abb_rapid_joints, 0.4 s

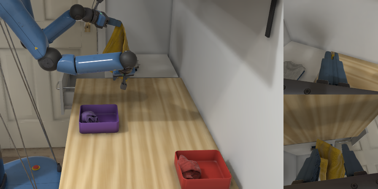R joints 4 25 72 50 -103 -92, 564 -81 944, -9 76 -64, -99 -13 0, 45. L joints -21 0 128 -41 -68 -156, 569 169 1136, 90 30 -32, 27 -95 -14, 3. Torso joints 736. Base. Camera 453 -1630 1590, 13 89 -43, 99 -12 3
T_ROB_R: MoveAbsJ [3.9,24.9,71.9,50.4,-102.8,-92.1], vmax, fine, tool0;
T_ROB_R: g_MoveTo 45.4;
T_ROB_L: MoveAbsJ [-21.4,0.2,128.3,-40.8,-68.0,-155.7], vmax, fine, tool0;
T_ROB_L: g_MoveTo 2.7;
Set_torso [736.3];
Set_base [0.0,0.0,0.0];

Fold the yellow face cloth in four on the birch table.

T_ROB_L: MoveAbsJ [-21.3,0.7,126.8,-46.0,-68.6,-161.6], vmax, fine, tool0;
T_ROB_L: g_MoveTo 0.3;
